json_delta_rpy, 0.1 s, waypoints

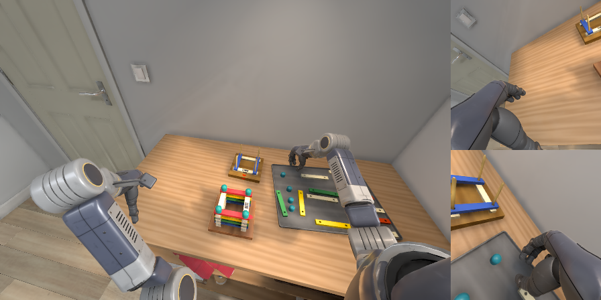R 582 -469 71, 0 0 -100, 100 -2 0, 24, tips 15 27 125, 24 67 125, 6 66 125, -10 40 66, -22 39 60. L 456 143 204, 0 0 -100, -99 12 0, 96, tips 15 12 123, 21 -106 124, 4 -106 125, -13 -107 122, -28 -104 102. Base. Camera 116 -23 626, 75 -19 -64, -24 -97 0

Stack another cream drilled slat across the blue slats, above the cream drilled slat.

{"right": {"position": {"x": -22.1, "y": -52.5, "z": -15.6}, "rotation": {"roll": 0.0, "pitch": 0.0, "yaw": -13.3}, "thumb": {"thumb_x": 0.1, "thumb_y": 0.3, "thumb_z": 0.0}, "index": {"index_x": 0.0, "index_y": -0.4, "index_z": 0.0}, "middle": {"middle_x": 0.0, "middle_y": -0.1, "middle_z": 0.0}, "ring": {"ring_x": -0.1, "ring_y": 0.2, "ring_z": -0.3}, "little": {"little_x": 0.5, "little_y": -0.3, "little_z": -0.4}}, "left": {"position": {"x": 0.0, "y": 0.3, "z": -0.3}}, "base": {"forward": -0.4, "left": -0.5, "turn_left": 0.0}}
